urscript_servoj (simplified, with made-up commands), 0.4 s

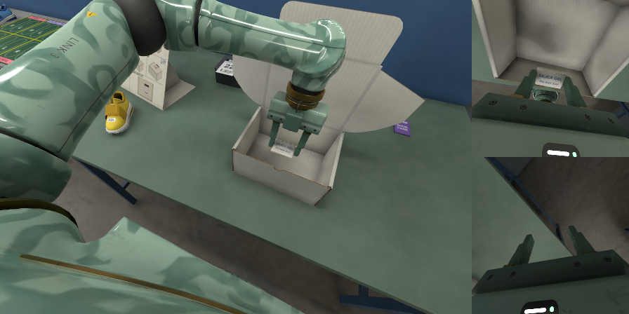R joints 115 67 -111 60 123 -92 45, 539 -608 169, 16 -8 -98, -44 -90 0, 69. L joints 108 17 -102 91 138 -101 102, 464 41 144, -17 1 -99, -2 -100 0, 54. Torso joints 279. Base. Head 25 55. Camera 156 30 503, 52 24 -82, 42 -91 0
right: servoj([2.0109, 1.1688, -1.9446, 1.0401, 2.1468, -1.6078, 0.7910])
right: rq_move(95)
left: servoj([1.8793, 0.2897, -1.7752, 1.5833, 2.4066, -1.7634, 1.7717])
left: rq_move(130)
set_torso([0.279])
set_base([0.000, 0.000, 0.0000])
set_head([0.4355, 0.9604])

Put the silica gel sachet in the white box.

right: servoj([2.0133, 1.1704, -1.9441, 1.0415, 2.1477, -1.6102, 0.7917])
left: servoj([1.7008, 0.2676, -1.7902, 1.5340, 2.1994, -1.6652, 1.7221])
left: rq_move(135)
set_base([0.000, 0.000, 0.0001])
